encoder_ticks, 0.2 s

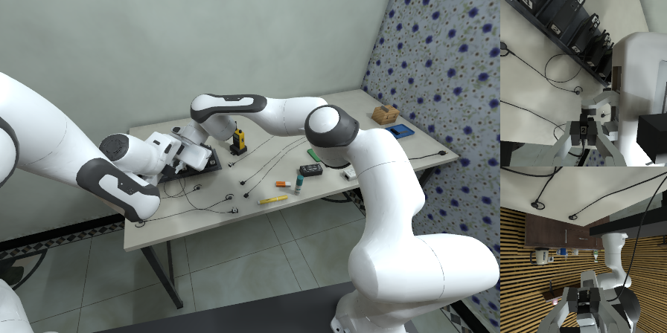R joints -5 71 60 72 6 71 -103, 580 140 166, -63 62 -47, -71 -71 0, 13. L joints -128 -8 146 149 -22 -14 -89, 561 156 185, 56 -21 -80, 57 -60 56, 8. Camera -83 -15 760, 72 -13 -68, -18 -98 0
1993,2853,2730,2869,2113,2853,872,13,593,1956,3704,3743,1798,1894,1032,8

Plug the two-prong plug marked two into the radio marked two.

1993,2854,2730,2869,2113,2854,871,30,587,1957,3708,3743,1793,1893,1033,0
